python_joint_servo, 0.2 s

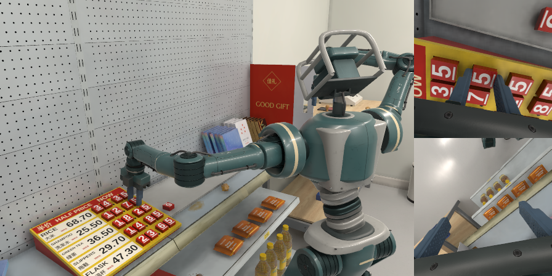R joints -17 136 49 105 139 -97 46, 347 -231 1262, 0 0 -100, 0 100 0, 110. L joints 81 100 -83 85 -92 79 -73, 327 657 989, 13 10 -99, -84 -51 -16, 35. Torso joints 423. Base. Camera -777 798 1561, 89 -35 -30, -38 -92 -4
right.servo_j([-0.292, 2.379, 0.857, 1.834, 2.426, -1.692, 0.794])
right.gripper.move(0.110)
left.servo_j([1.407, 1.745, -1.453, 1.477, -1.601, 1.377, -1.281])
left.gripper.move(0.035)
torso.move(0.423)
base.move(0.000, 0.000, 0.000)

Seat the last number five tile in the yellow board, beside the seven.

left.servo_j([1.406, 1.742, -1.454, 1.475, -1.599, 1.375, -1.281])
left.gripper.move(0.050)
